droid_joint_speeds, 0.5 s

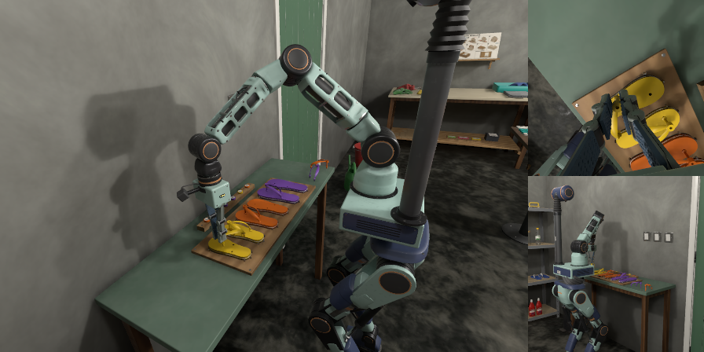R joints -12 44 44 95 -35 56 -6, 417 353 100, -1 0 -100, 96 -28 -1, 14. Torso joints 346. Base. Camera -40 858 612, 44 -78 -44, -88 -47 -6

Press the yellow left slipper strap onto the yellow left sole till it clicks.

[-0.07, -0.11, -0.40, -0.07, 0.34, -0.07, 1.41, 1.00, 0.000, 0.000, 0.000, 0.000]
